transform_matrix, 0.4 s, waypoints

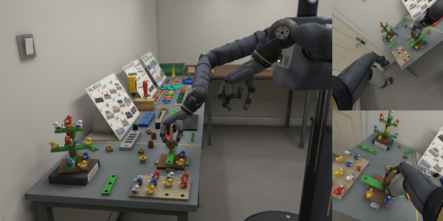R 593 83 894, 6 30 -95, 98 -20 0, 19, tips 16 30 125, 23 64 126, 6 64 125, -10 43 56, -22 42 51. L 420 370 1132, -1 0 -100, -96 29 1, 28, tips 14 -25 125, 23 -68 125, 6 -68 125, -10 -40 66, -21 -39 60. Base. Camera 651 1128 1374, -4 -95 -31, -100 5 -3
right matrix: 0.189 0.980 0.063 0.593 0.932 -0.199 0.303 0.083 0.310 0.001 -0.951 0.894; gripper: 0.019; thumb: 0.016 0.030 0.125; index: 0.023 0.064 0.126; middle: 0.006 0.064 0.125; ring: -0.010 0.043 0.056; little: -0.022 0.042 0.051
left matrix: -0.294 -0.956 -0.007 0.420 -0.956 0.294 -0.002 0.370 0.004 0.006 -1.000 1.132; gripper: 0.028; thumb: 0.014 -0.025 0.125; index: 0.023 -0.068 0.125; middle: 0.006 -0.068 0.125; ring: -0.010 -0.040 0.066; little: -0.021 -0.039 0.060
base: 0.000 0.000 0.000

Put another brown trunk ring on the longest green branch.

right matrix: 0.189 0.980 0.066 0.593 0.931 -0.200 0.304 0.083 0.311 0.004 -0.950 0.870; gripper: 0.004; thumb: 0.016 0.042 0.122; index: 0.022 0.057 0.124; middle: 0.006 0.058 0.123; ring: -0.011 0.042 0.056; little: -0.021 0.041 0.051
left thumb: 0.015 -0.025 0.125; index: 0.024 -0.068 0.126; middle: 0.006 -0.067 0.125; little: -0.022 -0.039 0.059
